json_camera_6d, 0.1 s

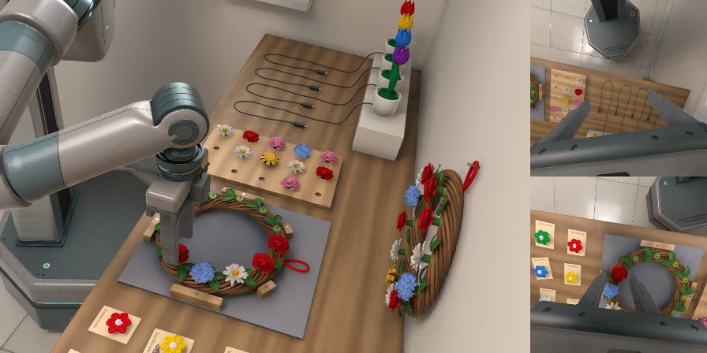R -146 113 840, -12 75 65, 27 -60 75, 51. L -48 -466 1167, -12 75 65, -8 -66 75, 128. Camera 728, 12 -75 -65
{"right": {"position": [-0.146, 0.113, 0.840], "rotation": [-0.956, -0.265, 0.128, 0.268, -0.605, 0.750], "gripper": 0.051}, "left": {"position": [-0.048, -0.466, 1.167], "rotation": [-0.989, -0.041, -0.140, -0.078, -0.662, 0.746], "gripper": 0.128}}

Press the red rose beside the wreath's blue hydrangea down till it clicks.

{"right": {"position": [-0.146, 0.112, 0.839], "rotation": [-0.956, -0.266, 0.126, 0.268, -0.606, 0.749], "gripper": 0.051}, "left": {"position": [-0.048, -0.466, 1.167], "rotation": [-0.989, -0.041, -0.141, -0.078, -0.662, 0.745], "gripper": 0.128}}
